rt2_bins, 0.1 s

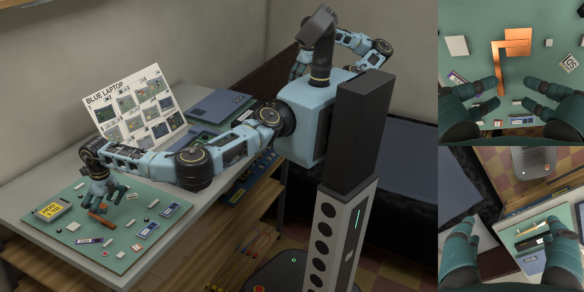R 300 -290 1043, 0 0 -100, 20 98 0, 112, tips 19 -66 131, 19 66 131, -19 66 131, -19 -66 131. L 350 635 876, 2 -3 -100, 17 -98 4, 32, tips 19 24 109, 19 -24 109, -19 -24 109, -19 24 109. Base. Camera -622 1084 1740, 61 -59 -53, -69 -72 0

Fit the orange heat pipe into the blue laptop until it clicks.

0 128 128 128 128 128 128 0 128 128 128 128 128 128 128 128 128 128 128 128 128 129 126 128 128 128 180 128 128 128 128 128 128 128 128 128 128 128 128 128 128 128
